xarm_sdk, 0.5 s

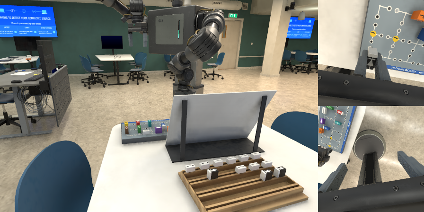R 300 -99 455, 0 0 -100, 0 -100 0, 110. L 264 214 101, 0 0 -100, 79 -62 1, 16. Base. Camera 1127 782 479, -72 -62 -32, -65 76 0
right.set_servo_cartesian([300.3, -98.8, 455.4, 180.0, 0.1, -0.1])
right.set_gripper_position(850)
left.set_servo_cartesian([264.0, 214.1, 101.0, 179.7, 0.1, 51.9])
left.set_gripper_position(126)
base.move(0.0, 0.0, 0.0)

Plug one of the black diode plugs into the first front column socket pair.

right.set_servo_cartesian([300.5, -99.4, 455.2, 180.0, 0.1, -0.1])
left.set_servo_cartesian([264.2, 215.2, 64.7, 180.4, -0.1, 51.9])
left.set_gripper_position(0)
base.move(0.1, 0.0, 0.0)
